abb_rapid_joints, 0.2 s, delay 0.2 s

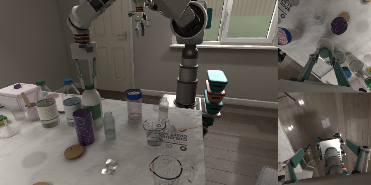R joints 115 8 -91 98 -101 108 -125, 418 25 362, 0 0 -100, 0 -100 0, 144. L joints 142 41 148 73 -24 62 -118, 439 749 222, 0 1 -100, 82 57 0, 35. Torso joints 295. Camera 12 1348 473, 28 -88 -39, -95 -30 -2
T_ROB_R: MoveAbsJ [115.0,8.3,-91.2,98.5,-100.6,107.8,-124.8], vmax, fine, tool0;
T_ROB_R: g_MoveTo 143.9;
T_ROB_L: MoveAbsJ [142.0,40.6,147.8,73.1,-23.7,62.2,-117.5], vmax, fine, tool0;
T_ROB_L: g_MoveTo 35.2;
Set_torso [295.0];

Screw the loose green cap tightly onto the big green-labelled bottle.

T_ROB_R: g_MoveTo 144.0;
T_ROB_L: MoveAbsJ [142.0,40.3,147.3,73.6,-22.9,61.8,-117.9], vmax, fine, tool0;
T_ROB_L: g_MoveTo 45.5;
